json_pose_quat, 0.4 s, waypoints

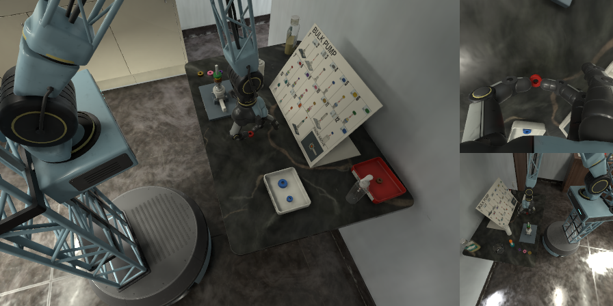R 561 -82 778, 9 0 -100, 100 -2 9, 15, tips 0 -21 158, 30 95 176, 0 17 161, -30 95 177. Camera 202 -561 1551, 27 48 -83, 84 -54 -4
{"arm": {"position": [0.561, -0.082, 0.778], "rotation": [0.033, 0.713, 0.700, 0.033], "gripper": 0.015, "thumb": [0.000, -0.021, 0.158], "index": [0.030, 0.095, 0.176], "middle": [0.000, 0.017, 0.161], "ring": [-0.030, 0.095, 0.177]}}

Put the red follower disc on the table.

{"arm": {"position": [0.563, -0.085, 0.755], "rotation": [0.038, 0.716, 0.696, 0.034], "gripper": 0.012, "thumb": [0.000, -0.020, 0.158], "index": [0.030, 0.094, 0.176], "middle": [0.000, 0.016, 0.161]}}
